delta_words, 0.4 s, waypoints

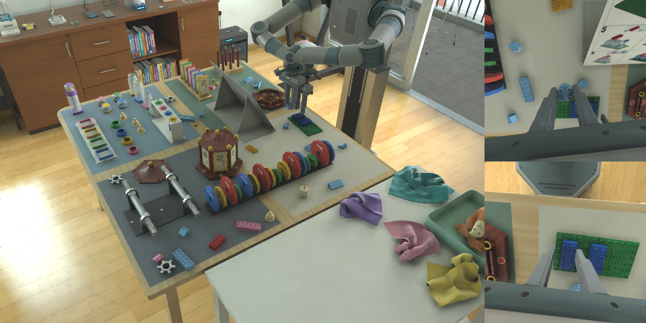R 307 1192 1873, 0 100 0, 46 0 -89, 41. L 228 1058 1703, 0 100 0, -61 0 79, 30. Base. Camera 2024, 0 64 77, 100 0 0

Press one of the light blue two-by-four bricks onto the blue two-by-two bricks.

R left 66 up 37 away 100 cw 18 open 33 L right 91 down 75 away 29 cw 5 close 30 B500500500
